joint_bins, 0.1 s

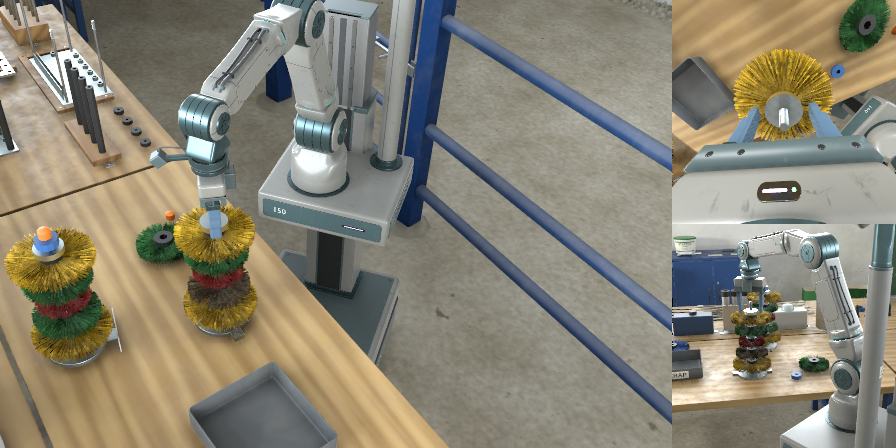R joints 3 19 -4 84 2 78 -126, 562 -50 1075, -1 0 -100, -87 -49 1, 71. Torso joints 440. Base. Camera 1478 436 1944, -73 -20 -65, -30 95 5

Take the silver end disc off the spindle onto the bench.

128 128 128 128 128 128 128 71 128 128 128 128
